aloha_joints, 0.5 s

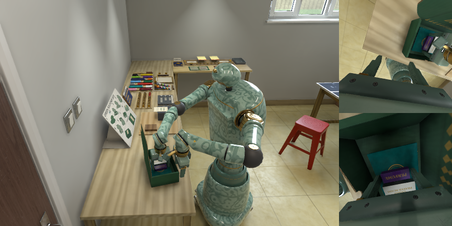R joints 91 -18 -92 39 114 -101 -1, 552 103 39, 1 -2 -100, 100 -1 1, 80. L joints 116 60 -99 102 137 -103 73, 500 292 182, 0 -17 -99, -1 -99 17, 72. Torso joints 258. Base. Camera 780 1081 990, -24 -83 -50, -96 28 0
[2.016, 1.045, -1.736, 1.788, 2.388, -1.791, 1.283, 0.66, 1.591, -0.309, -1.610, 0.686, 1.985, -1.761, -0.013, 0.73, 0.258, 0.000, 0.000, 0.000]

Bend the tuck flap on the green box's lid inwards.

[2.038, 1.001, -1.733, 1.778, 2.411, -1.802, 1.323, 0.66, 1.726, -0.165, -1.572, 0.964, 2.078, -1.781, 0.059, 0.42, 0.258, 0.000, 0.000, 0.000]
